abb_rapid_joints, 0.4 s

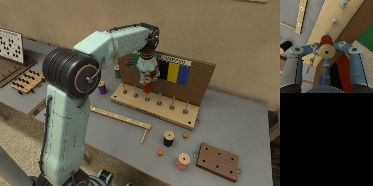R joints 8 15 81 3 73 -8, 497 -62 195, 1 2 -100, 100 -1 1, 39, tips 0 -27 146, 25 14 146, -24 14 146. Torso joints 192. Base. Camera -34 -297 753, 59 31 -75, 42 -90 -4
MoveAbsJ [7.9,15.0,80.9,2.7,73.5,-8.2], vmax, fine, tool0;
g_MoveTo 39.4;
Set_thumb [0.0,-26.5,146.0];
Set_index [24.6,14.2,146.1];
Set_middle [-24.4,14.2,146.1];
Set_torso [191.8];
Set_base [0.0,0.0,0.0];

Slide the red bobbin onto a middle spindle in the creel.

MoveAbsJ [7.8,17.9,88.0,2.9,63.5,-8.6], vmax, fine, tool0;
g_MoveTo 25.0;
Set_thumb [0.0,-17.0,142.3];
Set_index [11.7,7.2,141.2];
Set_middle [-10.7,6.2,140.3];
